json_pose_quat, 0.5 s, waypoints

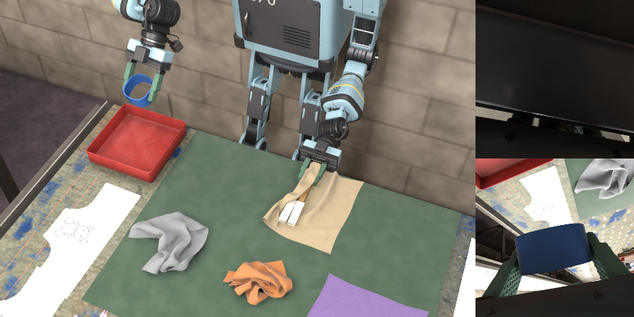R 571 -172 1149, 63 -6 -77, 10 99 1, 73. L 443 256 870, 100 1 0, -1 100 0, 34. Base. Camera 1444 575 2158, -58 -31 -75, -44 90 -3
{"right": {"position": [0.571, -0.172, 1.149], "rotation": [0.338, 0.050, 0.940, -0.011], "gripper": 0.073}, "left": {"position": [0.443, 0.256, 0.870], "rotation": [0.706, -0.003, 0.708, 0.002], "gripper": 0.034}, "base": [0.000, 0.000, 0.000]}

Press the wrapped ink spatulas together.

{"right": {"gripper": 0.068}, "left": {"position": [0.442, 0.261, 0.869], "rotation": [0.707, -0.004, 0.707, 0.004], "gripper": 0.031}}
